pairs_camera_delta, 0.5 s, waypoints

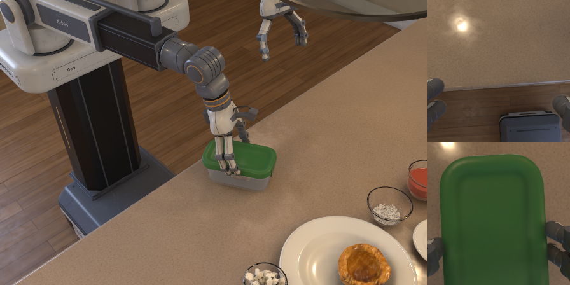R 58 30 1139, 32 78 55, -33 63 -71, 91, tips 0 -59 145, 12 50 147, -12 50 146. L 183 -248 1265, 23 88 43, -82 41 -40, 102, tips 0 60 145, 12 -59 147, -12 -59 147. Camera 873, -4 -74 -67

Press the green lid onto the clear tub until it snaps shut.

R: position x=+0 y=+6 z=+5 rotation rx=+1.9 ry=-0.3 rz=+0.2 grip=-14 thumb thumb_x=+0 thumb_y=+28 thumb_z=-1 index index_x=+0 index_y=-22 index_z=-1 middle middle_x=+0 middle_y=-21 middle_z=-2 | L: position x=+0 y=+0 z=+0 grip=+1 thumb thumb_x=+0 thumb_y=+1 thumb_z=+0 index index_x=+0 index_y=+0 index_z=+0 middle middle_x=+0 middle_y=+0 middle_z=+0
